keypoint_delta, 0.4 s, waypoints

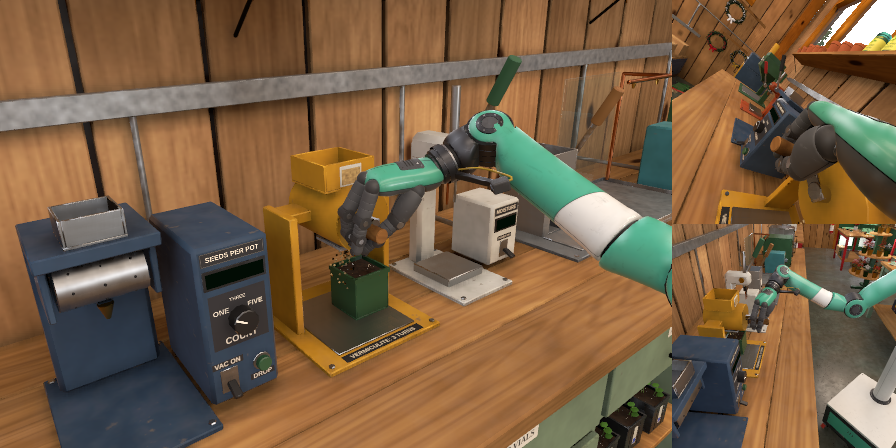R 28 315 754, -49 87 -3, -84 -48 -27, 0, tips 22 47 154, 34 64 155, 9 62 154. Camera 539, -1 35 94, 100 3 0

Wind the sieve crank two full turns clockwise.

R548482535500501500500501500t500514496i498492497m499495497
